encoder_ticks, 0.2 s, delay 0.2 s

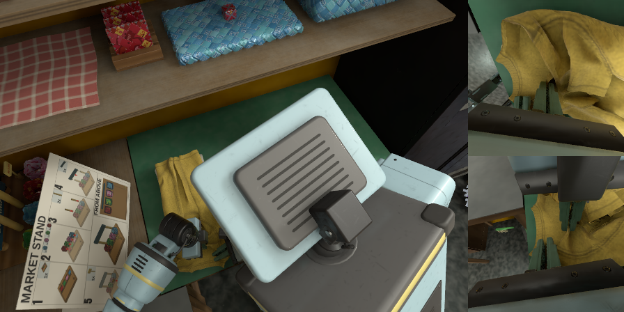R joints 100 11 -100 124 29 -62 58, 339 138 23, 29 64 -71, 92 -40 2, 6. L joints 102 47 -83 122 -95 83 125, 397 149 23, -11 -18 -98, 78 -62 2, 3. Torso joints 371. Base. Camera 127 216 980, 40 -33 -86, -70 -72 -4
3184,2172,908,3456,2377,1341,2703,6,3208,2580,1099,3435,972,2991,3473,3,371,0,0,2048

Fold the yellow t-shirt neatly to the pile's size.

3182,2173,906,3454,2374,1343,2702,3,3208,2580,1099,3435,972,2991,3473,4,371,0,0,2048
